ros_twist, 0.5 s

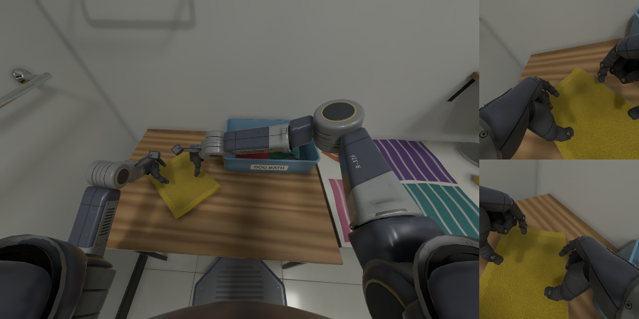R 486 187 83, -18 29 -94, 92 40 -5, 47, tips 15 5 124, 15 89 125, 7 43 74, -10 40 66, -22 39 60. L 455 298 83, 10 -28 -95, -92 -39 1, 46, tips 15 -5 124, 15 -89 125, 7 -43 74, -10 -40 66, -22 -39 60. Base. Head 0 52. Camera 109 2 614, 61 0 -79, 0 -100 0

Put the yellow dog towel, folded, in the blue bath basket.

right_twist: {linear: {x: 0.022, y: 0.028, z: -0.031}, angular: {x: 0.07, y: -0.07, z: 0.49}}
right_gripper: {position: 0.051}
right_thumb: {thumb_x: 0.000, thumb_y: -0.006, thumb_z: 0.000}
right_index: {index_x: 0.000, index_y: 0.005, index_z: 0.000}
right_middle: {middle_x: 0.000, middle_y: 0.000, middle_z: 0.000}
right_ring: {ring_x: 0.000, ring_y: 0.000, ring_z: 0.000}
right_little: {little_x: 0.000, little_y: 0.000, little_z: 0.000}
left_twist: {linear: {x: -0.054, y: 0.003, z: -0.029}, angular: {x: -0.05, y: -0.10, z: 0.53}}
left_gripper: {position: 0.051}
left_thumb: {thumb_x: 0.000, thumb_y: 0.006, thumb_z: 0.000}
left_index: {index_x: 0.000, index_y: -0.004, index_z: 0.000}
left_middle: {middle_x: 0.000, middle_y: 0.000, middle_z: 0.000}
left_ring: {ring_x: 0.000, ring_y: 0.000, ring_z: 0.000}
left_little: {little_x: 0.000, little_y: 0.000, little_z: 0.000}
cmd_vel: {linear: {x: 0.000, y: 0.000}, angular: {z: 0.000}}
head: {pan: 0.00, tilt: 0.00}
